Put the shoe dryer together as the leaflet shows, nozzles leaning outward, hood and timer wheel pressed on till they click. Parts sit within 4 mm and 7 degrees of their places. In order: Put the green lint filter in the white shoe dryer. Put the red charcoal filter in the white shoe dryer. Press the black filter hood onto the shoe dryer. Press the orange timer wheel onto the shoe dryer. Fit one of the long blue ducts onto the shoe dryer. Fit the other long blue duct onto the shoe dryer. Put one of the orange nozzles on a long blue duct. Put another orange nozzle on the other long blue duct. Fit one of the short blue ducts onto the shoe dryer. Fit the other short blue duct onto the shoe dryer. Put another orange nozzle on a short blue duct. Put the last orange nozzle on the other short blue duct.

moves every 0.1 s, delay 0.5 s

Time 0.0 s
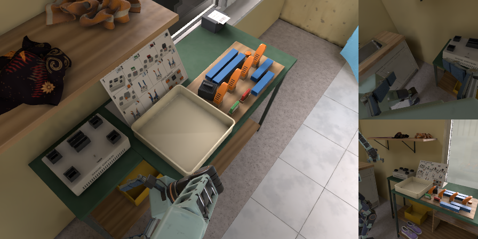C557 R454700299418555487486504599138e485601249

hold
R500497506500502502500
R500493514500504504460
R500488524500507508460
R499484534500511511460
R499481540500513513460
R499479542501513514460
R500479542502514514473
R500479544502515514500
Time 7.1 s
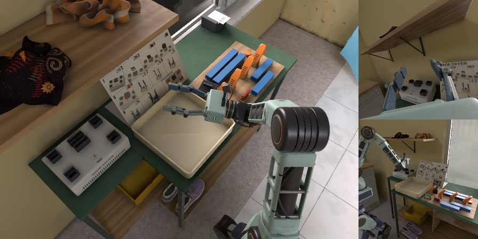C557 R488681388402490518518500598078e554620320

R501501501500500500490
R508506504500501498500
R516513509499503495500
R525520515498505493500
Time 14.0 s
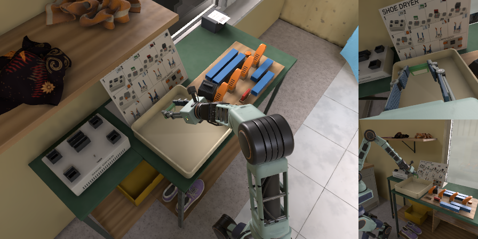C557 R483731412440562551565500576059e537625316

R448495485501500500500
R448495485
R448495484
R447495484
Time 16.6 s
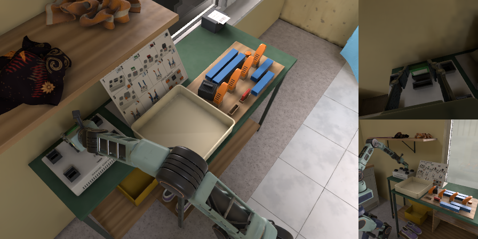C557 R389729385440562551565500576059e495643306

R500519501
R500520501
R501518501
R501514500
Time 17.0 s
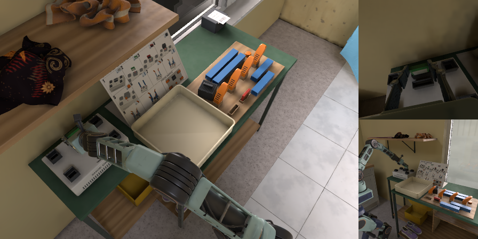C557 R388733384440561552565500576059e492645304

hold
hold
R501504500
R501500500499500499515
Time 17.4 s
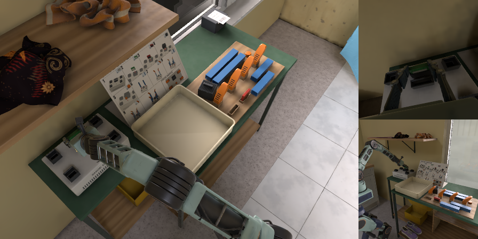C557 R388738385440561552565500576059e489648302

hold
R500499500
hold
hold
hold
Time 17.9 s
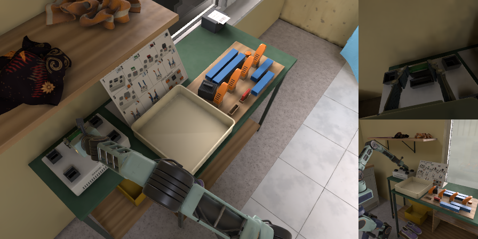C557 R388739385440561552565500576059e488649301

R505491497
R510482494
R519475493
R528478497
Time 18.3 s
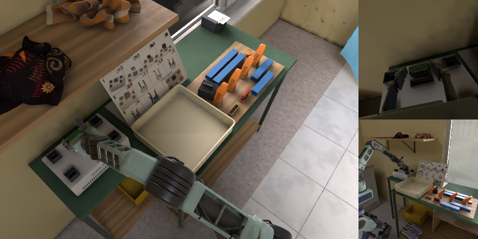C557 R388739384440561551565500576074e489648302

R539486506
R546496514
R550503518
R551504519e522486509
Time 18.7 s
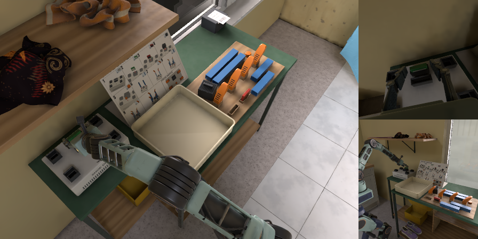C557 R391733383440561551565500576074e491645301

R550504519e523488512
R550504519
R549504518
R549503518500500499504
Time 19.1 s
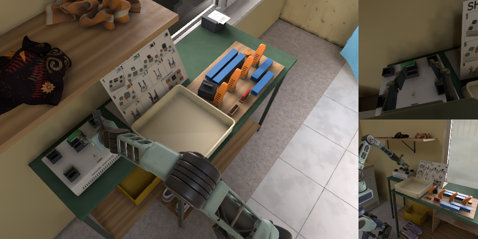C557 R409728386440561552565500576074e501635299

R550503519
R549503519
R550504519
R549504519
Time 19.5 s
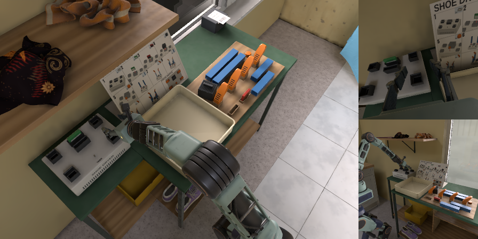C557 R431730394440561552565500576074e510630303

R550504519
R550503520
R549503519
R550503519
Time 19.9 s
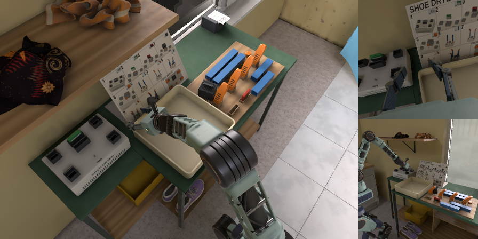C557 R453731403440562552565499576078e519627307

R550502519
R550502519500499500500
R550502520
R548501520
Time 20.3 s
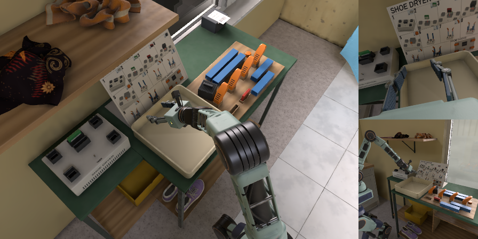C557 R475732411440562552565499576078e526626313

R550501519
R550502519
R550503520
R550503520
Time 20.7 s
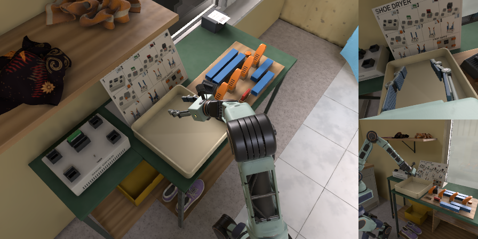C557 R497734419440562551564499577078e532628320

R549504519
R549505519e516518524
R550507520
R549509520
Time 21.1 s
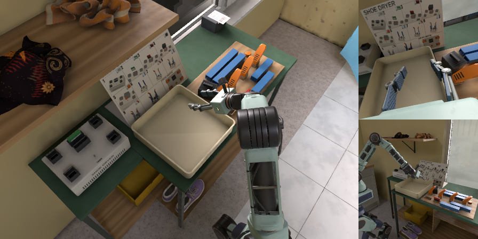C557 R518734427440562551564499577078e538632328

R550511519
R549512519
R547514518
R547515518
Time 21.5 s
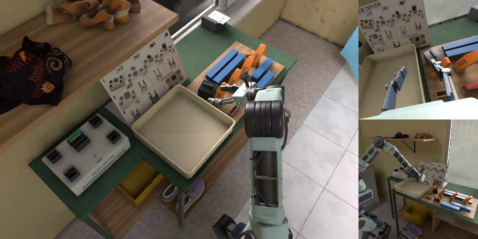C557 R540736435440562550564499577078e546638338

R544515518
R539514516e525531514
R528512511
R518509507
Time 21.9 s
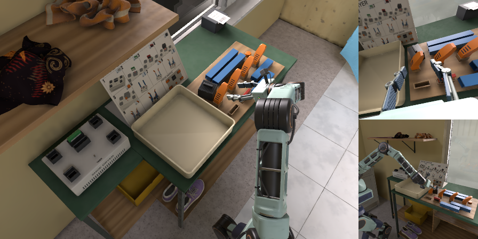C557 R562741443440562550564499577078e557649348

R509505503
hold
hold
hold
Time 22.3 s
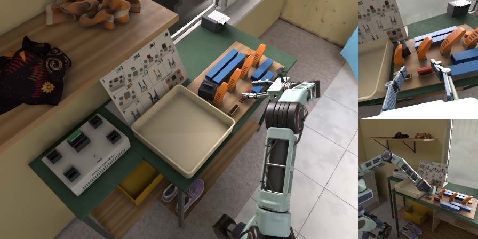C557 R580748450440562550563500577078e569663355

hold
R497506502
R493512504500501500500
R492516506
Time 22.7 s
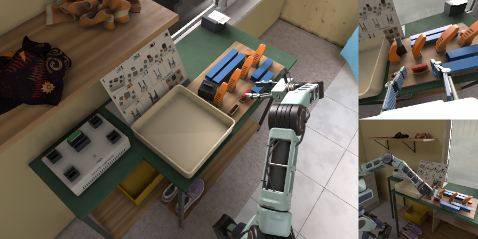C557 R583750451440562550564499577078e573667357

R492516506
R493514505
R494511504
R497505503
R500502501
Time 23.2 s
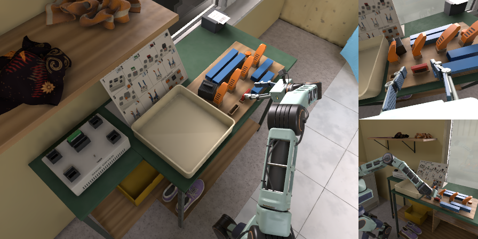C557 R582752452440562551564499577078e573668357

hold
R500500500500500500470
R500500500
hold
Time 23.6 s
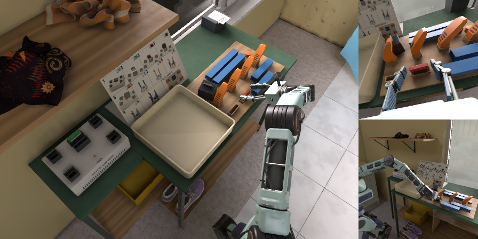C557 R579758454440562551564499576078e572672359

hold
hold
hold
hold
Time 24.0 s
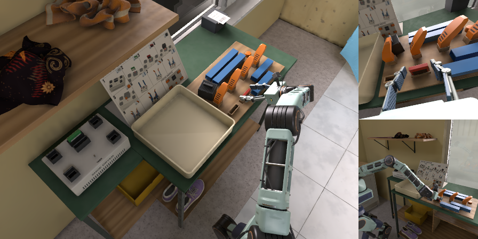C557 R579759455440562551565499576076e572672359

hold
R500489500
R498477499
R494466497
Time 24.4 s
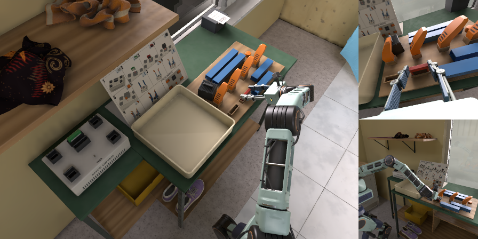C557 R579759455440562551565499576059e572672359

R487463495e484473490
R476462490e476467486
R465466485500500500500
R460466483
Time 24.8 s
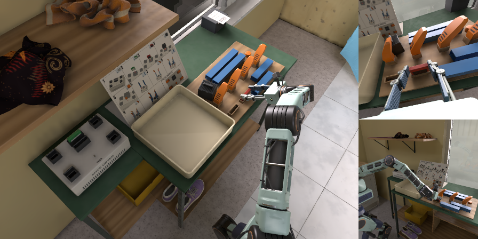C557 R579757455440562551565499576059e572672359

R460468483
R457471482
R456476481
R453483480
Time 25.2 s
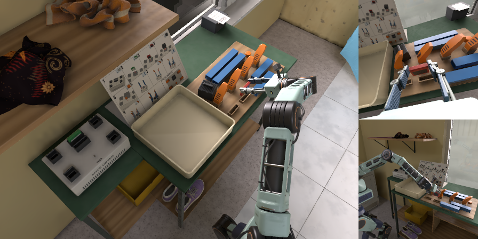C557 R573742452441562551565499576059e565660354

R451491479e476480475
R450499479e477484478
R452504480
R452505479
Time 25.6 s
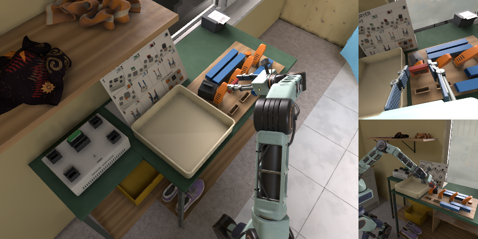C557 R555728445441562552565498576059e554643343

R450505478499499500500
R449503478
R450502479
R450500479
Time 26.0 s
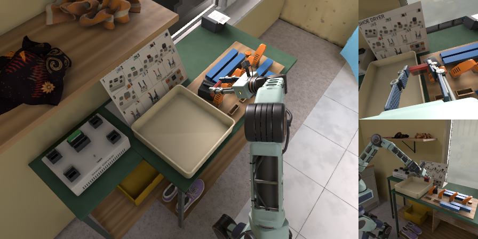C557 R534723436441562552565498576059e543634332

R451499479
R450499478
R450500478
R451499479
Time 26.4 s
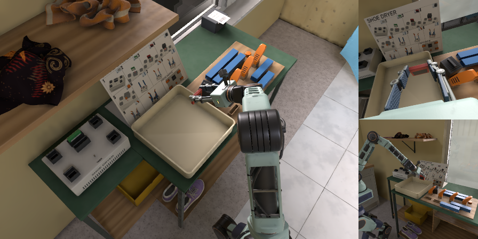C557 R512725427441562551565499576059e537628323

R451499479
R450499479
R451499479
R451499479
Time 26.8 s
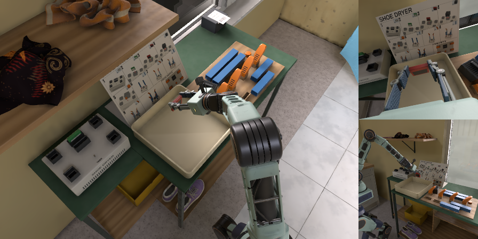C557 R490725418441562551565499576059e532625315

R450499479
R450499480
R450498479
R450499478
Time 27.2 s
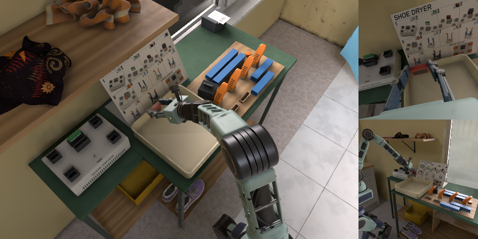C557 R469725409441562551565499576059e528623309

R451498479
R451498480
R450499480
R449499479
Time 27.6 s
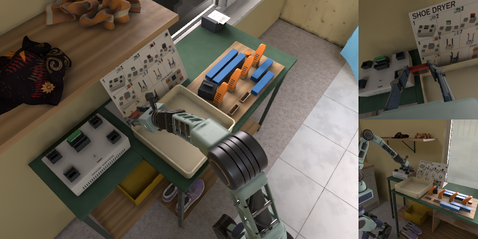C557 R447725400441562551565499576059e521624305

R452499480
R456500481
R460504484
R472508489
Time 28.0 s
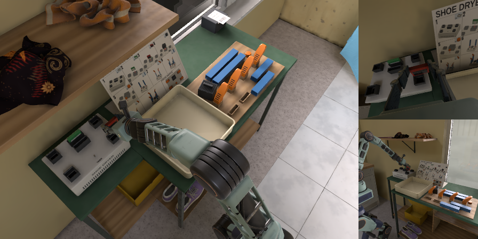C557 R425724391441562551565500576059e513627301

R486511495
R495507498
hold
hold
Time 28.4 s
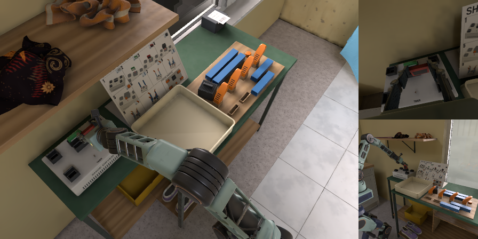C557 R404724382441562551565500576059e503633299

hold
hold
hold
hold
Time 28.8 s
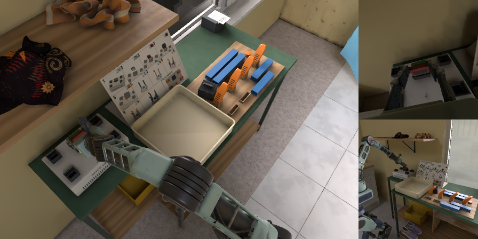C557 R396728378440562551565500576059e497637297

R499505501
R499509501501500501500
R499512500
R499512499
R500512500
R500515501
R500518501
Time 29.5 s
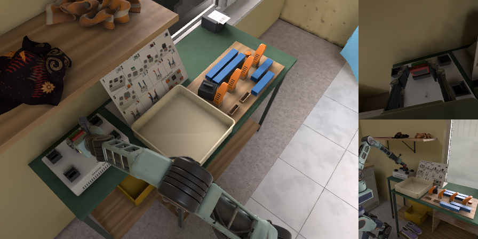C557 R396728379440562551565500576059e496638297

R500518501
R500517501
R500515501
R500511501
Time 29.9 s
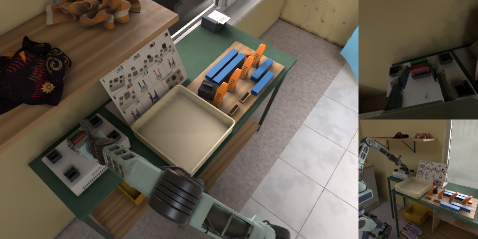C557 R395733378439560551565500576059e491641292

hold
hold
R500504501
R500501501499501499515
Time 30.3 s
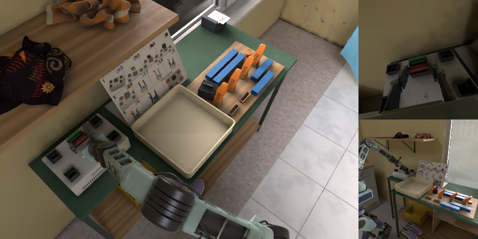C557 R395738378439560551564500577059e487645290

R500500501
hold
hold
hold
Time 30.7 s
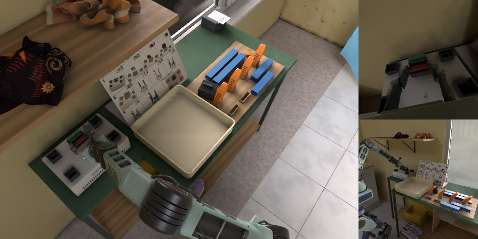C557 R395739378439560552564500576059e486646289

hold
R505490496
R511481493
R520475496501499501500
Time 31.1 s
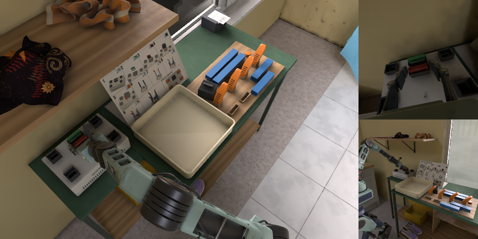C557 R395739379440561552565500576074e487645290

R529479504501498502500
R539488515502498503500
R544499524503498504500
R546504528504498504500
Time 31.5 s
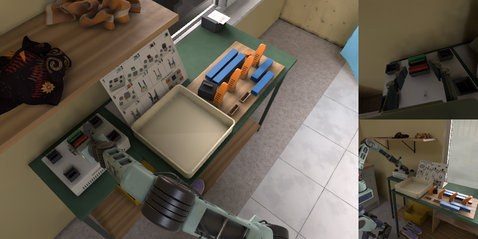C557 R396736378440561552565500576074e488644290

R547505530504498504500
R547505530503498504500
R546506530502497504500
R547505530502497503500
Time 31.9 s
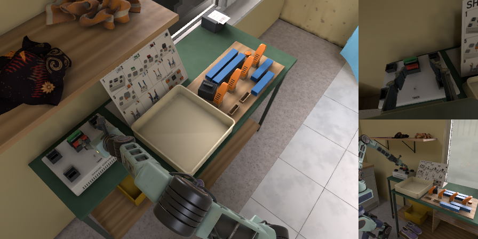C557 R411728381436557552563500577074e495636286

R547505529502498503511
R546505528502498503500e503509531
R545505529502497502500e504512533
R546505530501497501500e508512535
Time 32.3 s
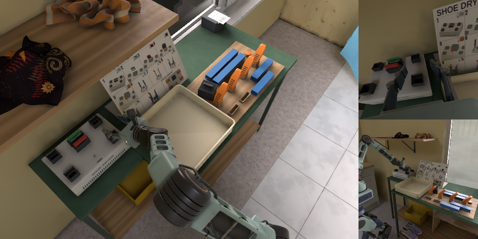C557 R431730394431550552560500580074e495637291

R547505530501498501500e511512537
R547504529500498501500e513513536
R546504529500498500500e514515536
R546505530500498499500e516515535
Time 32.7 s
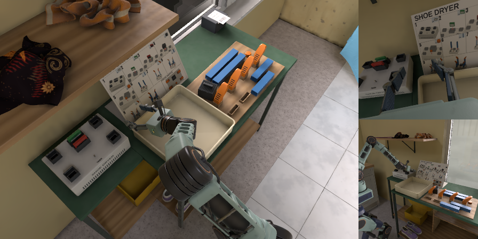C557 R451733406427546551557500582085e497640305

R547505530499497498500e519516535
R546504529499497498500e521517533
R546502529499498498500e522516530
R547500530498498497500e524517529
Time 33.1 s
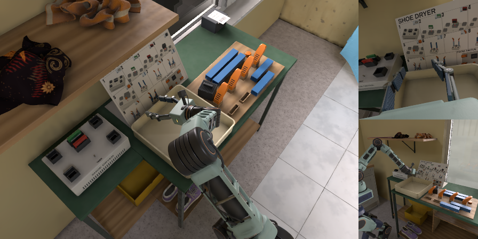C557 R472735419424544548554500584085e502645320

R548500530498498496500e527517528
R546503529498498496500e528519527
R547505529498498495500e530523527
R547510530498498495500e533527527
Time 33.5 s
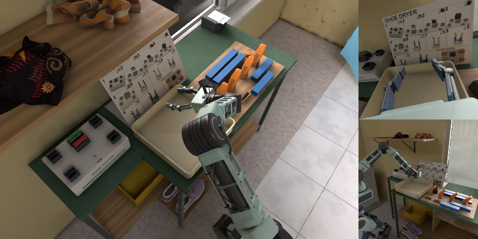C557 R492737431423547544550500587085e510652336

R545514529499498495500e535529525
R542516527499499495500e535530523
R537516523499499496500e533529518
R526513517499499497500
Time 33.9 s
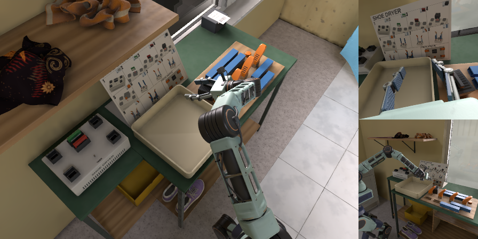C557 R513738444425553539546500589085e522660348

R517511511
R507505505
R502501502
hold
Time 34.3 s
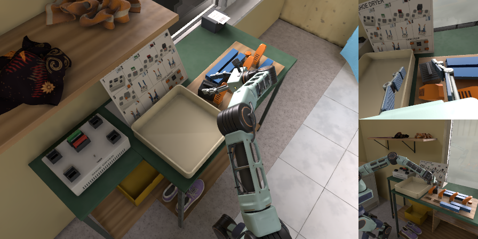C557 R532744456428560534543500590085e537673359

R500500500
R500500500500500499500
hold
hold
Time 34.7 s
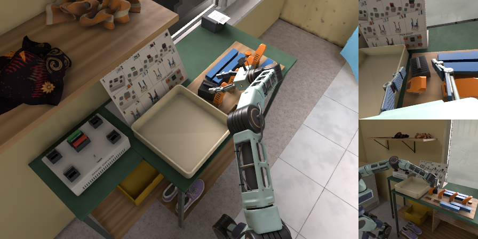C557 R538748460428561533542500591085e546681363

R496507501
R492513503
R490517504
R490518504
R490518504
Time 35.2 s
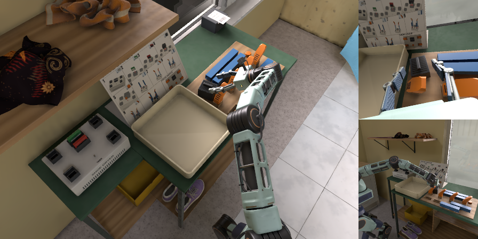C557 R538748460429562533542499591085e546680363

R491517504500500499500
R493514503
R494511503
R496507502
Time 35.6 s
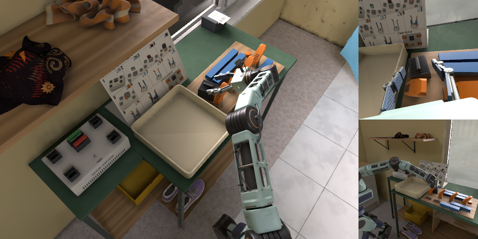C557 R536752461429562533542500591085e545683363

hold
hold
R501499500500501500470
hold
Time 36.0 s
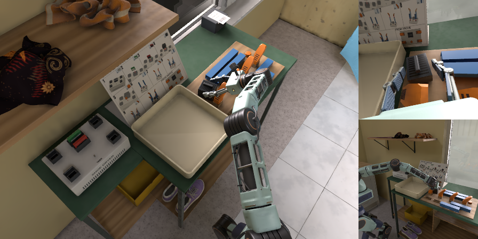C557 R532759462429563533542499591085e545687364

hold
hold
hold
hold
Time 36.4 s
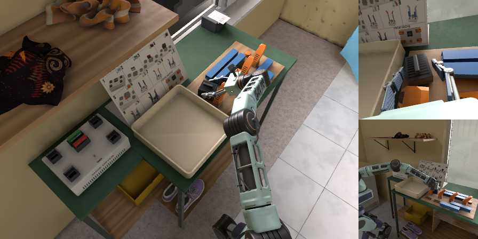C557 R531761463429563533542499591085e545689364

hold
hold
R500489500e497496499
R499477500e496490498
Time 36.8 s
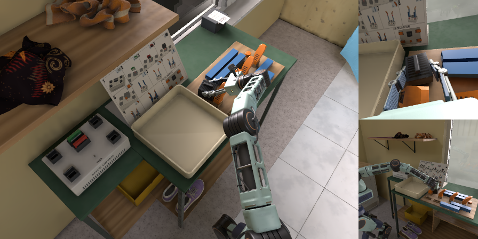C557 R531761463430563534543499590066e545688364

R499466500e496484496
R500462500
R500458499
R498458496500501500500
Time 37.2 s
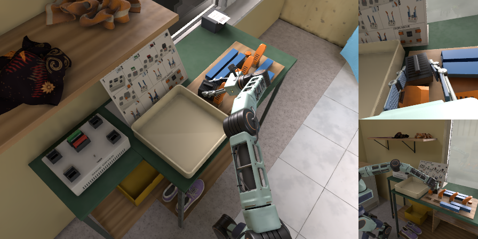C557 R531761463430562534543499590066e544688364

R495459488500507500500
R492465479500512500500e461455473
R489480471500515500500e454457466
R488496467500518500500e454462462
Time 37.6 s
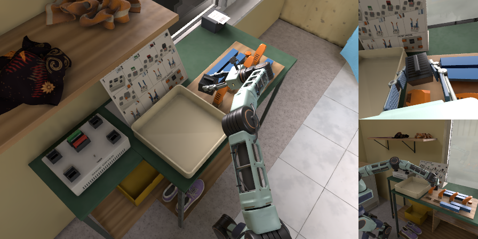C557 R531748463430563534543499590066e543682363

R488507465499519500500e458468459
R488510464499519500500e462472458
R489510464499519500500e466475457
R490509465499518499500e470479456
